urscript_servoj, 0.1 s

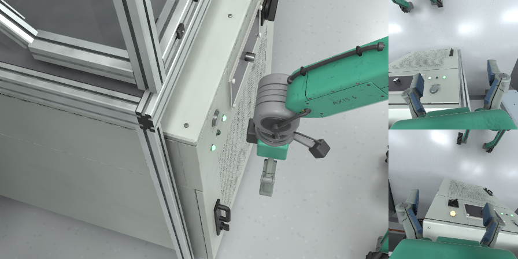R joints 149 -2 11 94 -6 -55 14, 524 -206 929, 0 0 -100, 0 100 0, 116. L joints 139 5 -4 91 3 -46 -2, 561 337 855, 3 -5 -100, -10 99 -5, 116. Torso joints 171. Camera 467 840 1865, 22 -45 -87, -95 -31 -8
servoj([2.5951, -0.0269, 0.1975, 1.6475, -0.0986, -0.9527, 0.2398]) # right
rq_move(0) # right
servoj([2.4289, 0.0848, -0.0684, 1.5882, 0.0444, -0.8110, -0.0375]) # left
rq_move(0) # left
set_torso([0.171])

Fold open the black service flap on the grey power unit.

servoj([2.4414, 0.1298, -0.0486, 1.6483, 0.1844, -0.7003, 0.1031]) # left
rq_move(88) # left
